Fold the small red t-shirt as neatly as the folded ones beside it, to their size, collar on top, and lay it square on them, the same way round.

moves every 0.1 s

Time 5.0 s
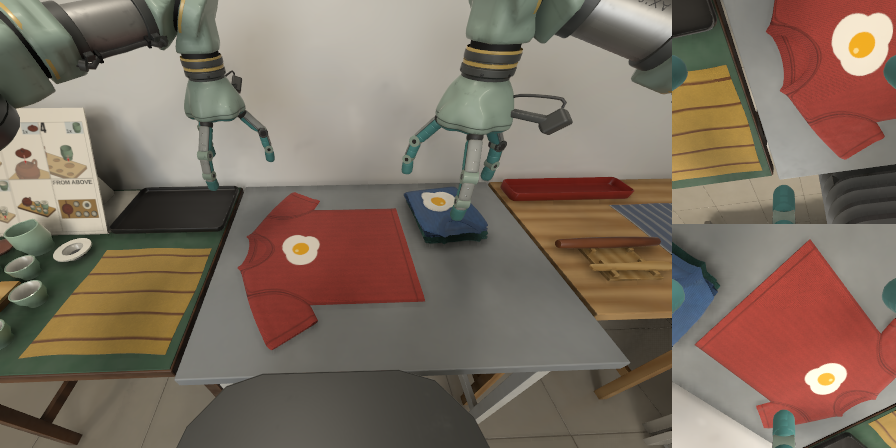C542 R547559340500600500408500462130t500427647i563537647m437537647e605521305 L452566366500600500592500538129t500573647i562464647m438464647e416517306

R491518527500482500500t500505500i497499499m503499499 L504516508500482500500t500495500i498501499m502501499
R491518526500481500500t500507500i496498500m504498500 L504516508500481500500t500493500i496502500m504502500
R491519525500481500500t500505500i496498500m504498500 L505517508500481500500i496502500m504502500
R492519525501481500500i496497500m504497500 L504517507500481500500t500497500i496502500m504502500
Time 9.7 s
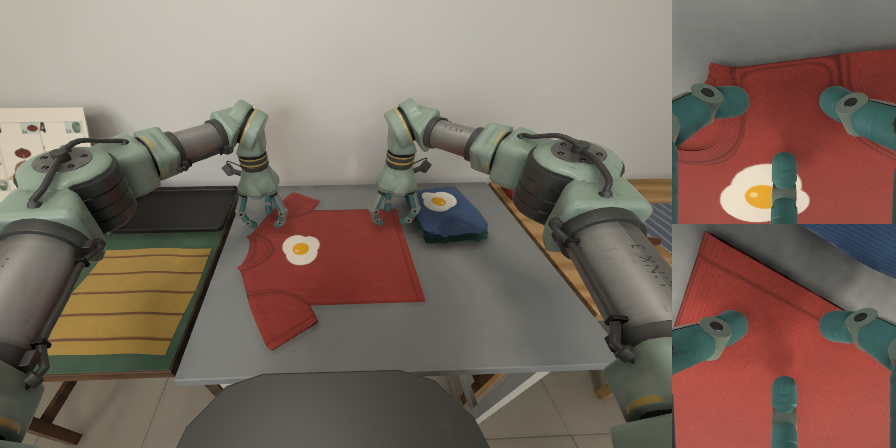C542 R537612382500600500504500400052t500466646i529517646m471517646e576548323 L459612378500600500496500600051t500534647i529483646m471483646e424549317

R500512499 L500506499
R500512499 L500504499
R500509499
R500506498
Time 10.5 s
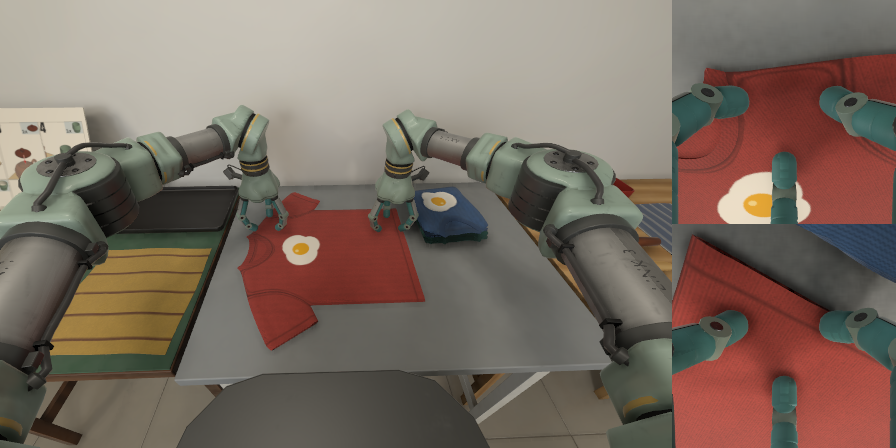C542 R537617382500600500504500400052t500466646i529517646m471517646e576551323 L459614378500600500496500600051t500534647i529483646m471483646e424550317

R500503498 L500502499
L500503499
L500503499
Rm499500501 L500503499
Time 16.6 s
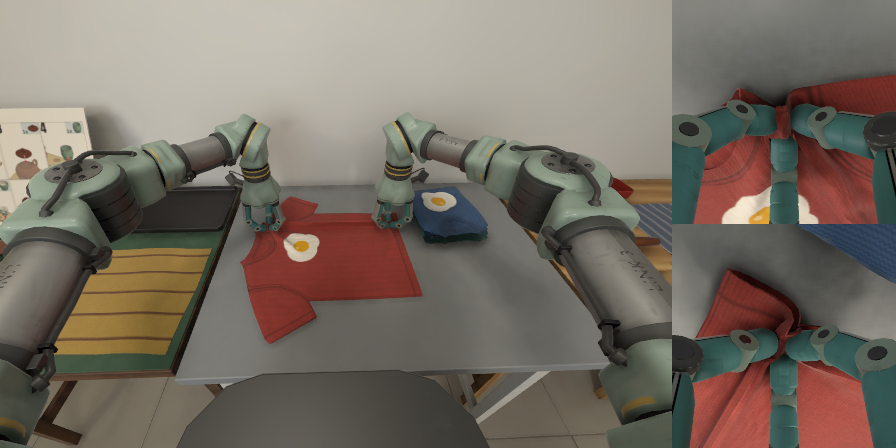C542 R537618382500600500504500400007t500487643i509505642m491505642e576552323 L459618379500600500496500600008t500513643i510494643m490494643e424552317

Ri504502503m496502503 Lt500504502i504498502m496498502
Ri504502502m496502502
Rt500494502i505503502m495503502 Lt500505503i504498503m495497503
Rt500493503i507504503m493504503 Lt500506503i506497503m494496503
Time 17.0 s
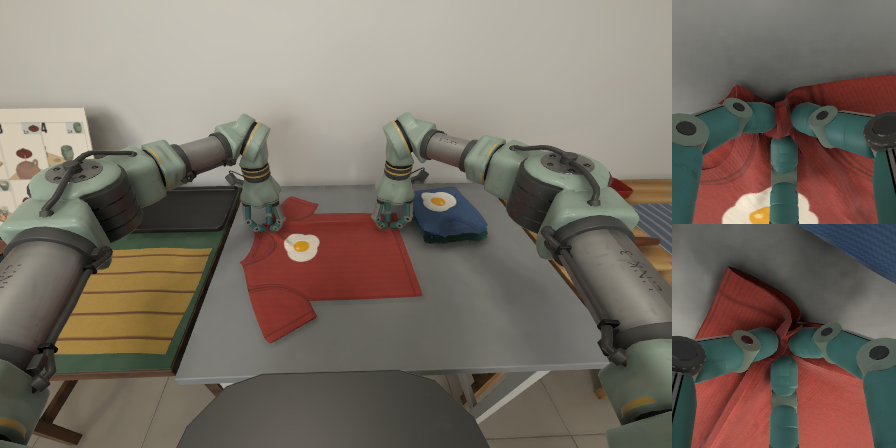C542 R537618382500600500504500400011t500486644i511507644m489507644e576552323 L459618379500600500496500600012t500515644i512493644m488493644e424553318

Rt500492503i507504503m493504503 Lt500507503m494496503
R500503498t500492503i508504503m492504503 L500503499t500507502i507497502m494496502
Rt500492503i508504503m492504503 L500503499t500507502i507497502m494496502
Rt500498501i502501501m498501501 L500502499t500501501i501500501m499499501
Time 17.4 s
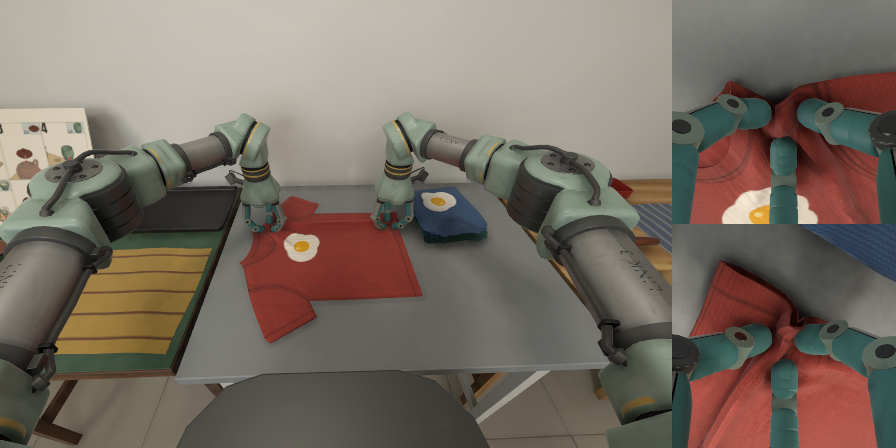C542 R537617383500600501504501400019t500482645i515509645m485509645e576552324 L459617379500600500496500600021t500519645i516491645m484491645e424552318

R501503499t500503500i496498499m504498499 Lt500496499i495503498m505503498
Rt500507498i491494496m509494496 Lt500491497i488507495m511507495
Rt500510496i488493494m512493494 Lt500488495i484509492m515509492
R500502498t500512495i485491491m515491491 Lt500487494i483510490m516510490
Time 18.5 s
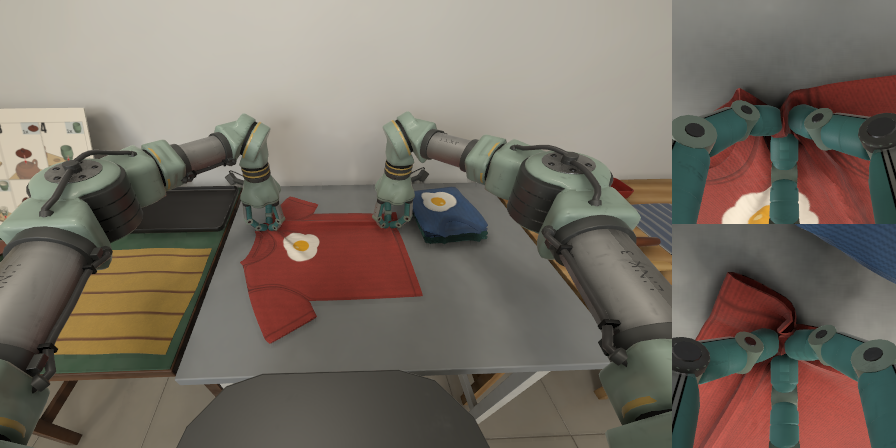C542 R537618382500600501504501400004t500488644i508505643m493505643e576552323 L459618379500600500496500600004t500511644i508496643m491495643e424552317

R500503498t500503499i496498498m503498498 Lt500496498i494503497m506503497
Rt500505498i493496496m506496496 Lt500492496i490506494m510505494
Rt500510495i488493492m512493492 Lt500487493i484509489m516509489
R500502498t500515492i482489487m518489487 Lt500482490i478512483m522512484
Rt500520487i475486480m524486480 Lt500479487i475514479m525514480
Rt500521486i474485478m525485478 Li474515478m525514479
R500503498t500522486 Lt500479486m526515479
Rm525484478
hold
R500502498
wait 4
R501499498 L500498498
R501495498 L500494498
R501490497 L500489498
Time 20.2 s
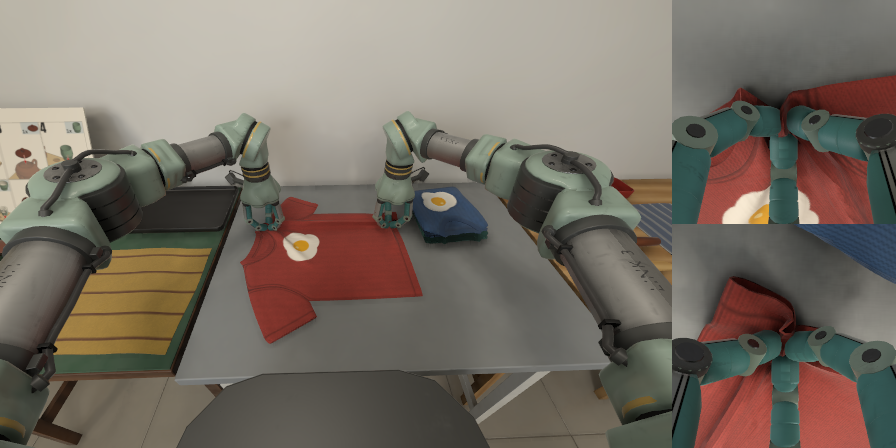C542 R537617382500600500504500400002t500490643i507505643m494505643e576552323 L459617379500600500496500600002t500510643i508496643m493496643e424552317

R501485498 L500484499
R501481498 L500480498
R501478498501500500500 L500478498501499500500
R500476498502500500500 L500476498503499500500
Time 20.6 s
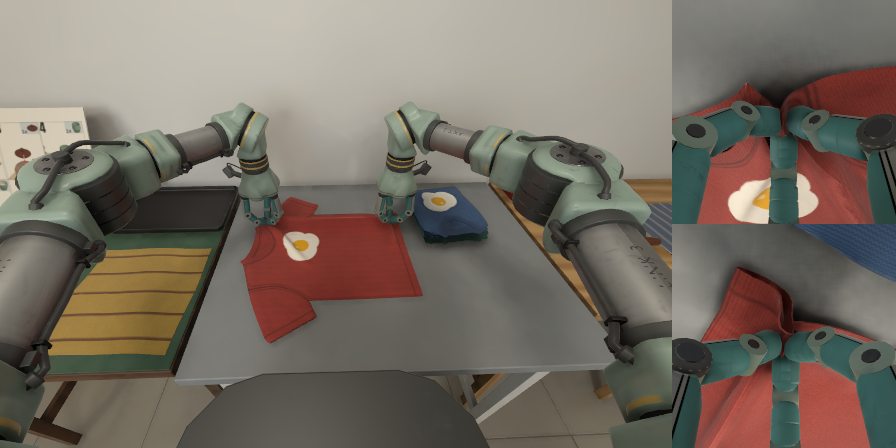C542 R537612382500600500504500400001t500490643i507505643m494505643e577549322 L459612378500600500496500600002t500510643i508496643m493496643e424549317

R500474499504500500500 L500474499505499500500
R500470499505500500500 L500470499506500500500
R500467500506500500500 L500466500506500500500
R500464500506499501500 L500464500506500500500
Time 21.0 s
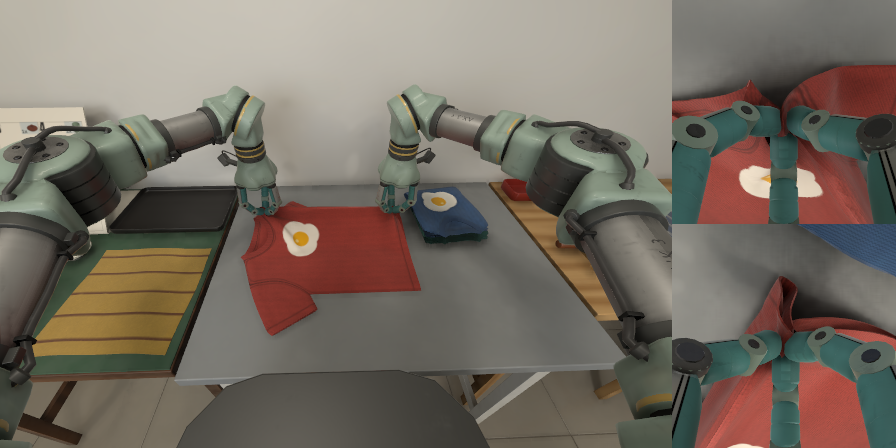C542 R537604382500600506504505400001t500490643i507505643m494505643e579544322 L459603379500600506495494600002t500510643i508496643m493496643e421544315

R500461501507500501500 L499461501506500500500
R500460502506500501500 L499460502506500500500
R500459502506500500500 L500458503506500500500
R500458502506500500500 L500458503506500500500
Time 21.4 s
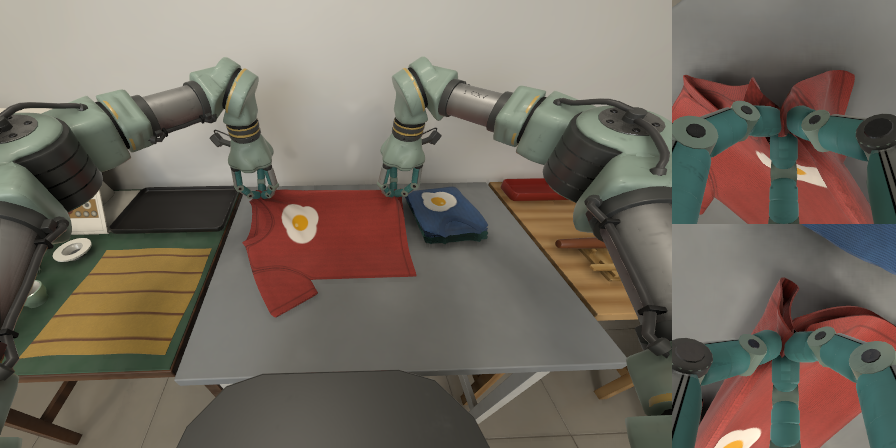C542 R537592383499599512504512401001t500490643i507505643m494505643e581537320 L459591380500599512495488599002t500510643i508496643m493496643e420538314

R500458503506500500500 L500458503506500500500
R500459503507500500500 L500459503507500500500
R500459503507500500500 L500460503507500501500
R500461504507500500500 L500460503507500501500
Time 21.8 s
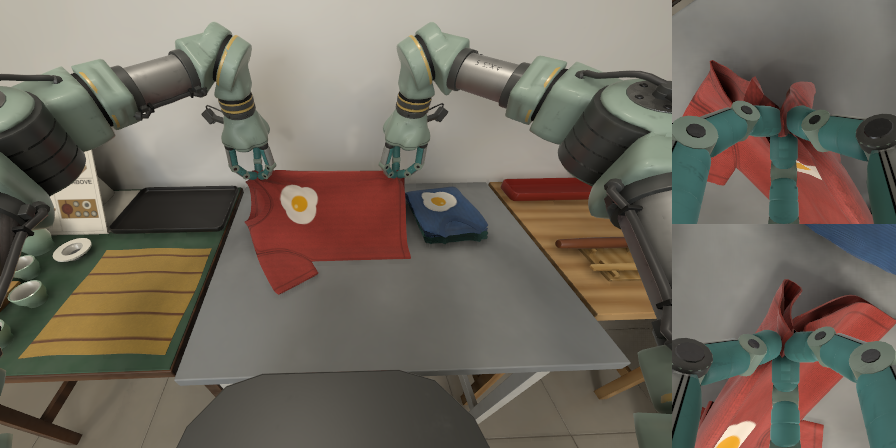C542 R537579385499598519504519402001t500490643i507505643m494505643e581530318 L459579382499598519495481598002t500510643i508496643m493496643e419531312

R500460505507500500500 L500460504507500501500
R500460506508500500500 L500460506507500500500
R500460507508500500500 L500460508508500500500
R500459509508500500500 L500459510508500500500
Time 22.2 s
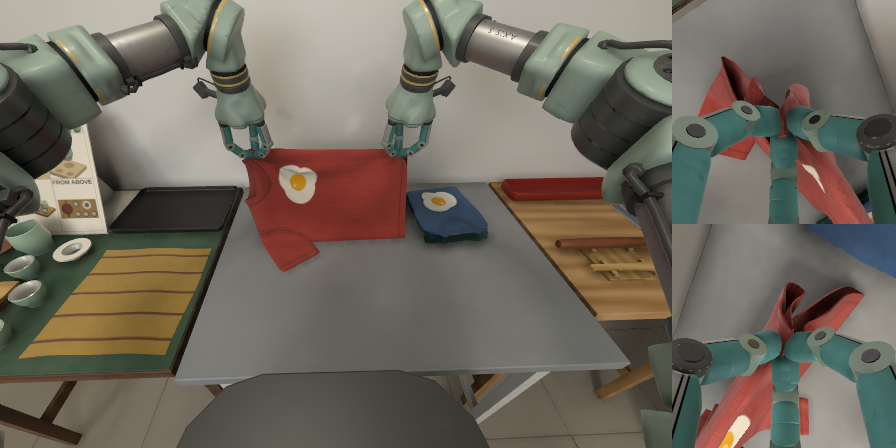C542 R537568387499596527504527404001t500490644i506505643m494505643e581524317 L458567384499596527495473596002t500510643i508496643m493496643e420524311

R499459510508500500500 L500459510508500500500
R499459511508500500500 L499459511508500500500
R499460511508500500500 L499460511508500500500
R500461512508500501500 L499461511509500501500
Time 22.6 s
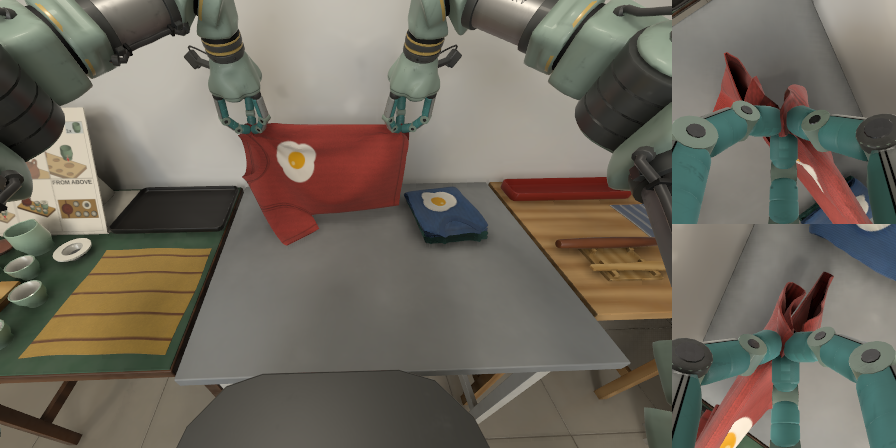C542 R537556391499594534504534406001t500490644i506505643m494505643e577518315 L458555388499594534495466594002t500510643i508496643m493496643e423519309

R500463511508500501500 L500463511508500501500
R500465510508500501500 L500465510508500501500
R500468509508500500500 L500468509508500500500
R500470508508500500500 L500471508508500500500
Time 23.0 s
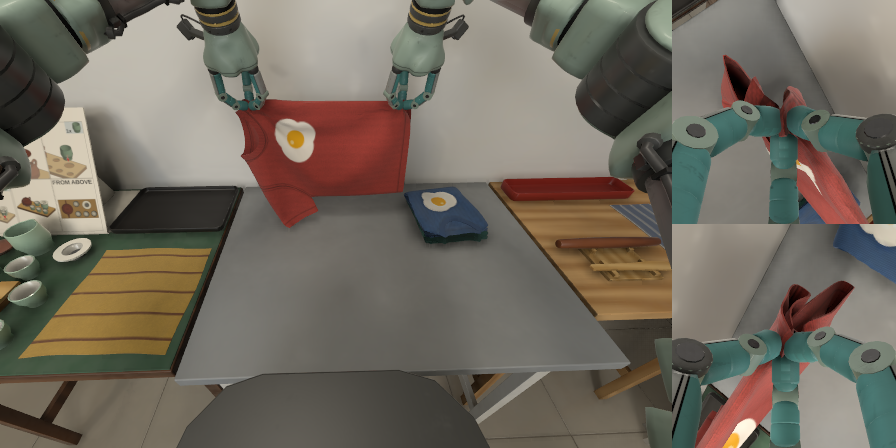C542 R537545395498591542504542409001t500490644i506505643m494505643e574514314 L458545392498591542496458591002t500510644i508496643m493496643e427514308

R500474507507500500500 L499473507507500500500
R499476505506500500500 L499477506505500500500
R500478505505500500500 L500478505504500500500
R500481504504500500500 L500481504504500500500
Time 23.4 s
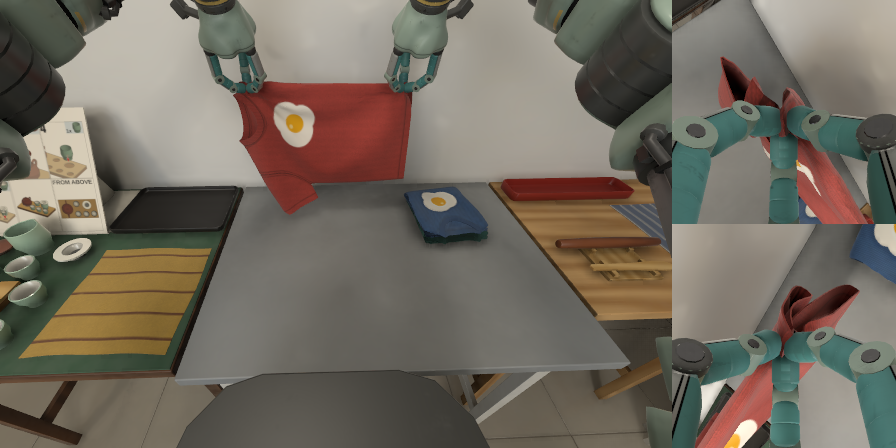C542 R536538398498588547504547412001t500490644i506505643m494505643e572511313 L458538395498588547496453588002t500510644i508496643m493496643e430511308

R501483503503500500500 L500483503504500500500
R500488501 L500488501
R500492500502500500500
hold
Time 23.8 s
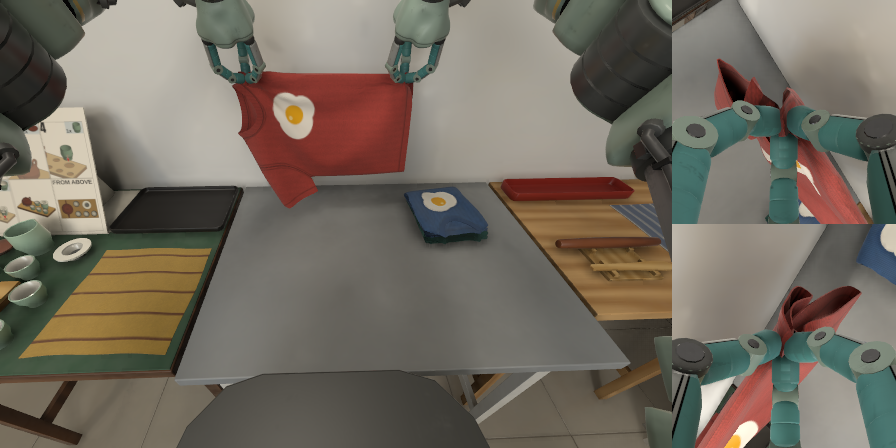C542 R536535399498587549504549413001t500490644i506505643m494505643e570509312 L458534396498587549496451587002t500510644i508496643m493496643e431510307

hold
hold
R500499498
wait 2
R500500498 L499500498
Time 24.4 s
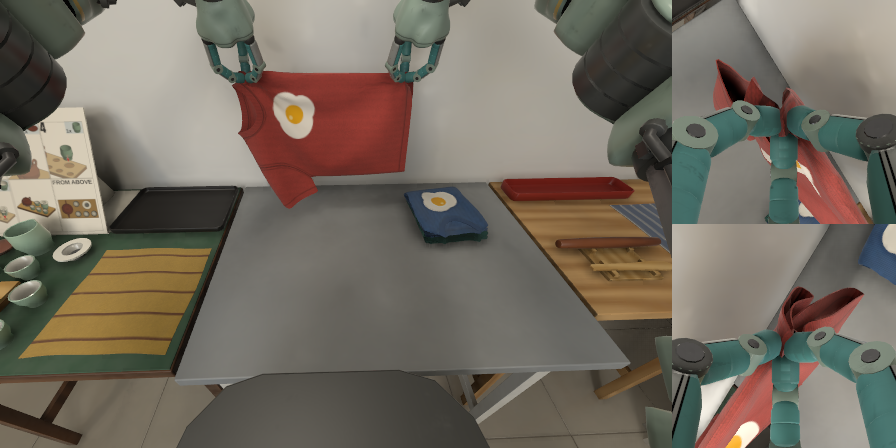C542 R536534399498587550504550413001t500490644i506505643m494505643e570509312 L458534396498587550496450587002t500510644i508496643m493496643e431510307

R500503496 L500503496
R500507493499500500500 L500507494
R500511491 L500511491
R500513489 L500513489
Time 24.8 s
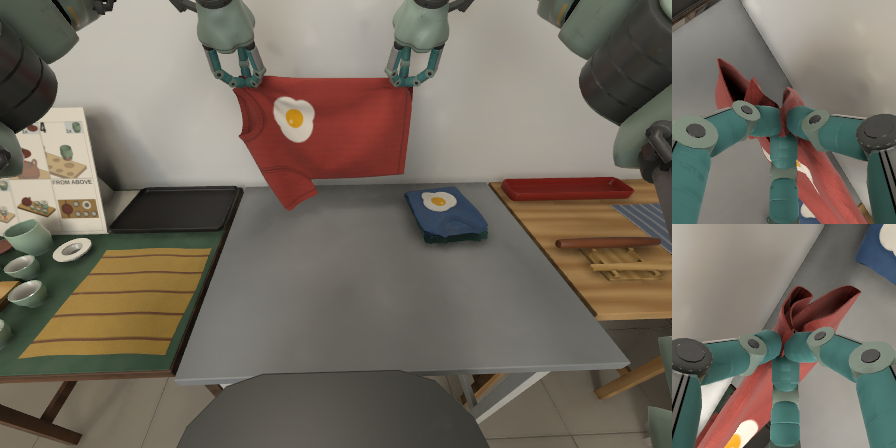C542 R536537398498587549504549413001t500490644i506505643m494505643e572510312 L458537394498587550496450587002t500510644i508496643m493496643e429510307

R501514488 L500514488499500501500
R500515487499500500500 L501515487
R501516486 L501516486
R500516485 L501517485499501500500
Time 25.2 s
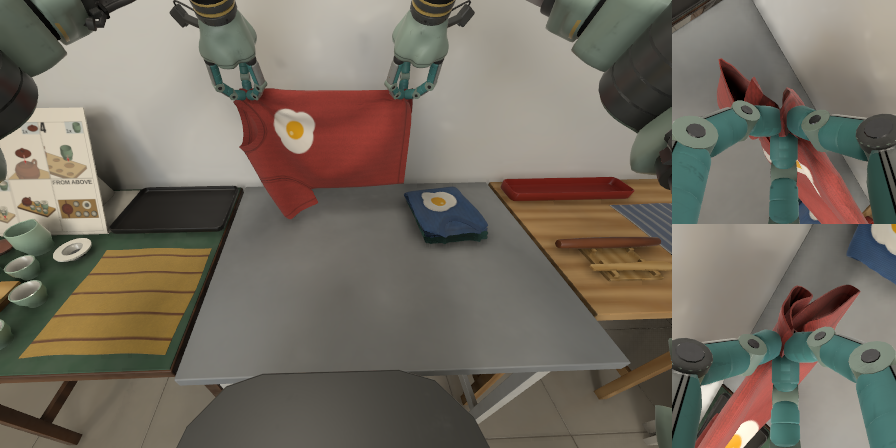C542 R536542394498587549504549413001t500490644i506505643m494505643e578512312 L458542391497587549496451587002t500510644i508496643m493496643e424512306

R501517483499500500500 L500517484
R500518482499500500500 L500518482498501500500
R501519479498500500500 L500519479e483514500
R501520477 L501520477498500500500e483514500
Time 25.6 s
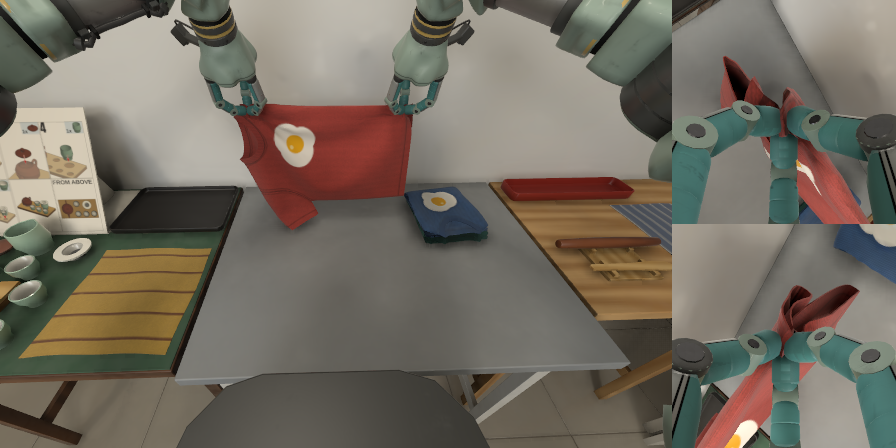C542 R537548389498588548504548412001t500490644i506505643m494505643e584514311 L458548386498588548497452588002t500510644i508496643m493496643e418514305

R501521475498500500500e519514500 L501522475
R501523473498500500500 L501522474498500499500
R501524472 L501523471
R501524470498500500500 L501524470498500500500
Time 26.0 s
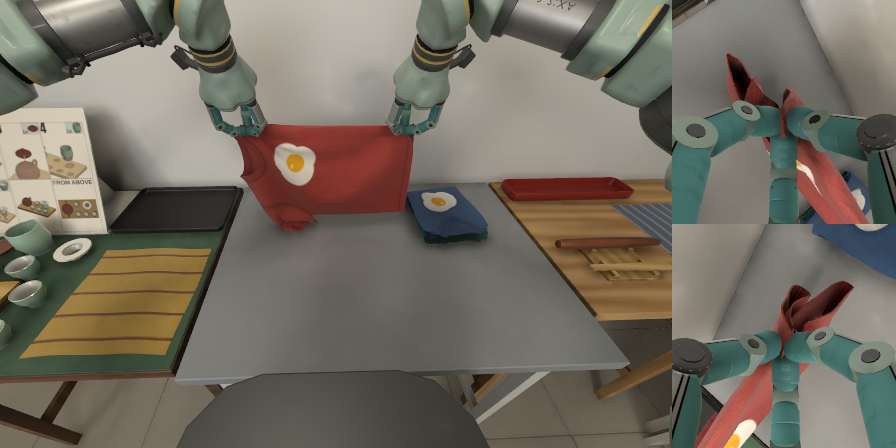C542 R537555381498589546504546411001t500490644i506505643m494505643e591518311 L459555378498589546497454589002t500510644i508496643m493496643e411519304

R501524469498500500500 L501525469498500500500
R501525468 L501525469
R501525468498500500500 L501525468498500500500
R501526468498500500500 L501525468498500500500
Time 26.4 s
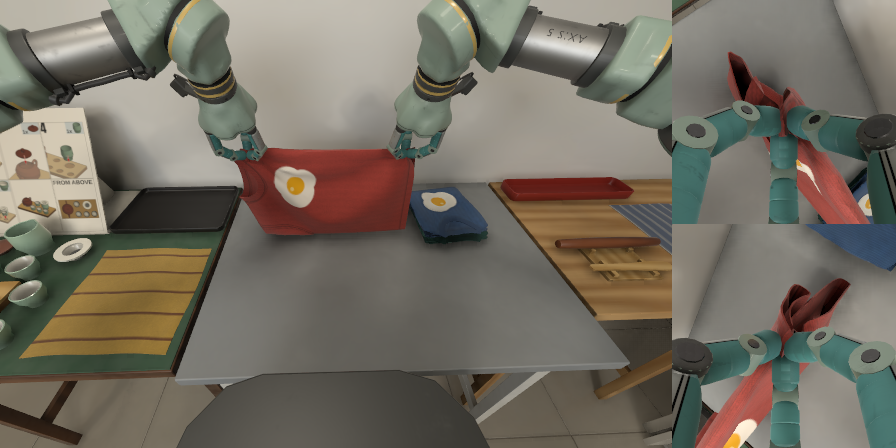C542 R537563372498589545504545411001t500490644i506505643m494505643e597521309 L459563369498589545497455589002t500510644i508496643m493496643e405522302

R501526469498500500500 L501525468498500500500
R501526469498500500500 L501526469498500500500
R501525470498500500500 L501526469
R501525470498500500500 L501526470498500500500
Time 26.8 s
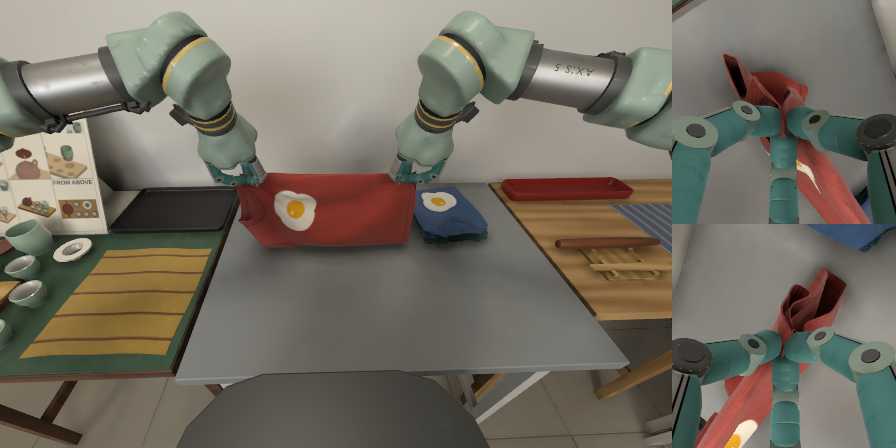C542 R538571363498590543504543410001t500490644i506505643m494505643e602525308 L460571360498590543497457590002t500510644i508496643m493496643e400526301

R501525471498500500500 L500525471498500500500
R501525472498500500500 L501525472498500500500
R501525472498500500500 L501525472497500500500
R501526473498500500500 L501526473
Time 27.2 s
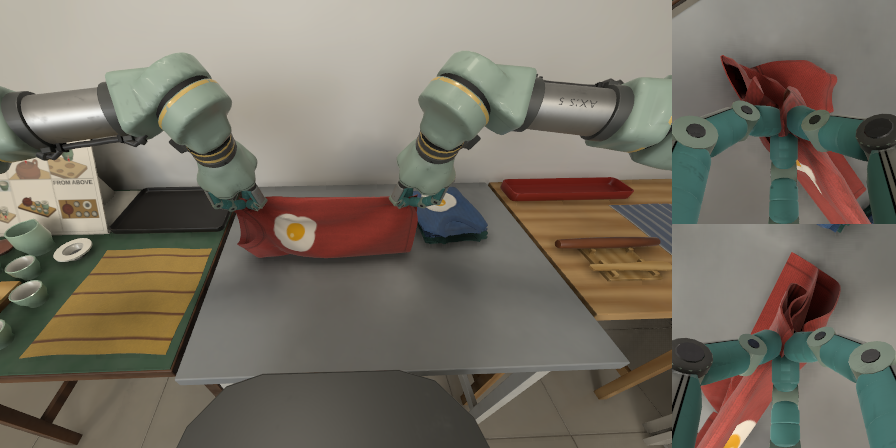C542 R538580355498591541504541409001t500490644i506505643m494505643e605529308 L460579351498591541497459591002t500510644i508496643m493496643e397530300

R501526473498500500500 L501526473498500500500
R501527472498500500500 L501527473498500500500
R501527473497500500500 L501526473498500499500
R501526473 L501526473498500499500
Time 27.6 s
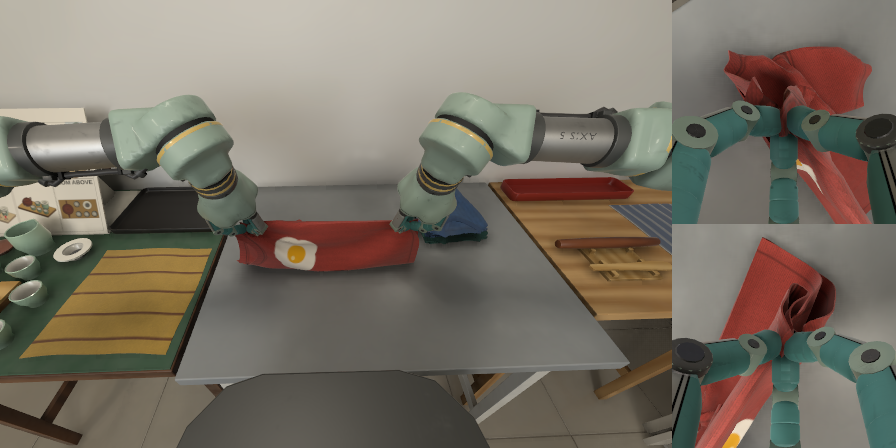C542 R538588347498592539504539408001t500490644i506505643m494505643e608533308 L460588343498592540496460592002t500510643i508496643m493496643e395534300

R501526473 L501526473498500500500
R501526473498500500500 L501526473498500500500
R501526474498500500500 L501525474498500500500
R501525475498500500500 L501525474498500500500
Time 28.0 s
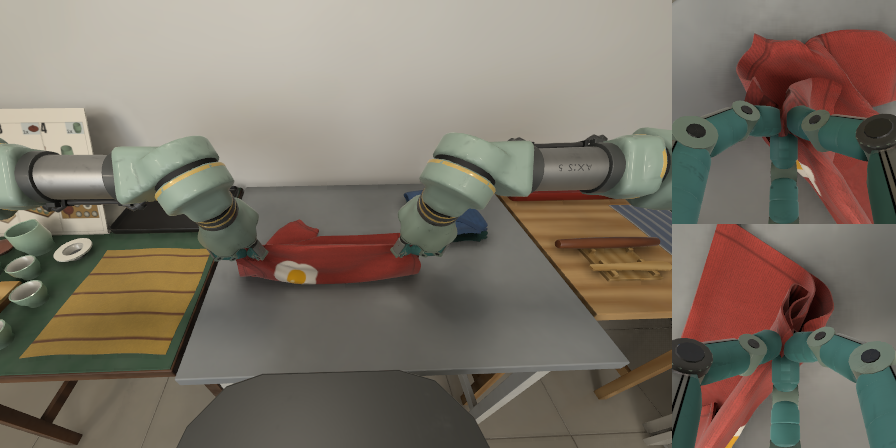C542 R539597339498593537504537407001t500490644i506505643m494505643e609538308 L461596336498593538496462593002t500510643i508496643m493496643e393539300

R501523475498500500500m525484478 L500524475498500500500
R501522476498500500500 L500523476498500500500
R501522476 L500522476498500500500
R501522476 L501522477
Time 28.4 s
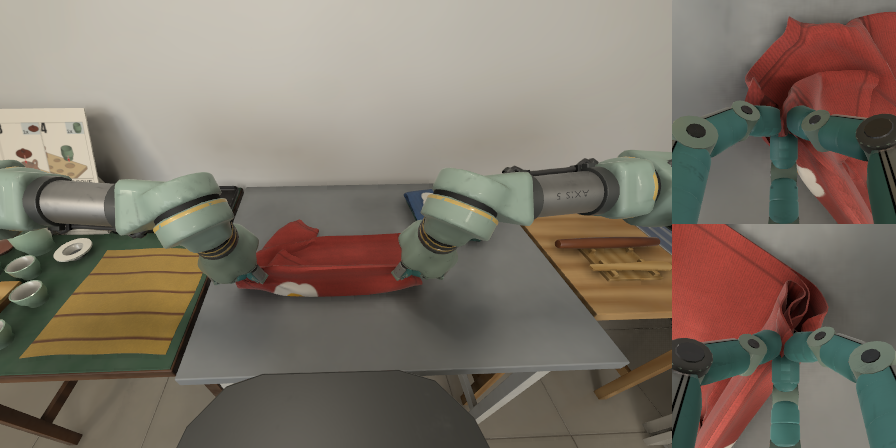C542 R539604332498593536504536407001t500490644i506505643m494505643e610542308 L461604329498593536496464593002t500510643i508496643m493496643e393543300

R500522476499500500500 L501522477
R500521477499500500500 L501521477499500500500
R500518479 L501518479
R500516481499500500500 L501515480499500500500
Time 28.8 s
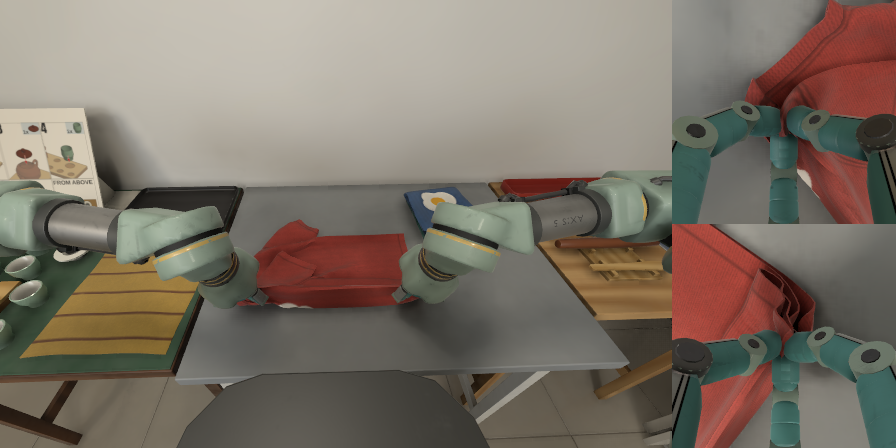C542 R539611325499594535504535406001t500490644i506505643m494505643e610547309 L461610322498594535496465594002t500510643i508496643m493496643e393547301

R501513483499500500500 L501513482
R501510484 L500510484
R501508486 L500508487
R500505488 L500505489
